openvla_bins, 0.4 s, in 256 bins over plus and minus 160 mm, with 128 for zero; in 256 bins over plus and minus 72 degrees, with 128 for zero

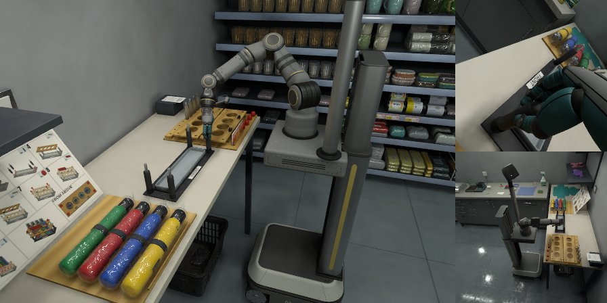R -78 -67 1275, 2 87 48, -15 48 -86, 14, tips 13 27 104, 19 51 104, 3 55 105. Base. Camera 1524, -2 -86 -51

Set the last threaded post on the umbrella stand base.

128 130 127 129 174 155 0 126 112 135 129 137 132 128 134 130 128 128 128
